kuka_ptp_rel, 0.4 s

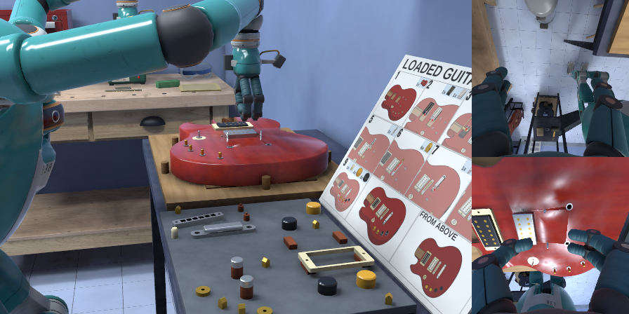R joints 122 46 -72 81 -81 98 -27, 556 -64 957, 1 -1 -100, 0 -100 1, 49, tips 0 -34 131, 12 33 132, -12 33 132. L joints 112 121 -63 121 -63 102 -59, 341 417 1026, 1 0 -100, 0 -100 0, 126, tips 0 75 145, 12 -74 147, -12 -74 147. Torso joints 380. Base. Camera 287 -1158 1209, 21 93 -29, 98 -22 0

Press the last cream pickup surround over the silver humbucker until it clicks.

R: PTP_REL {A1 -3.87, A2 13.34, A3 1.90, A4 6.59, A5 0.51, A6 0.81, A7 -7.29}
R: GRIP(49.8)
L: PTP_REL {A1 0.03, A2 -0.02, A3 0.04, A4 -0.01, A5 0.02, A6 0.05, A7 0.03}
